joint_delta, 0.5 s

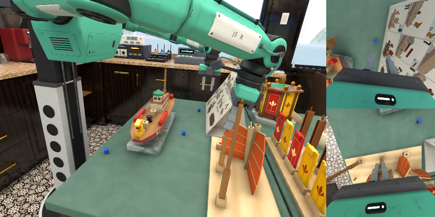R joints 88 34 -103 75 100 -85 -139, 656 -234 975, -22 0 -98, 1 100 0, 7. L joints 73 49 -86 100 -103 83 -37, 582 263 948, 0 0 -100, 100 3 0, 33. Torso joints 727. Base. Camera 586 -742 1200, -22 91 -36, 97 25 4

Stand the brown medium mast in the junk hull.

R521507514512508473507493 B500500500
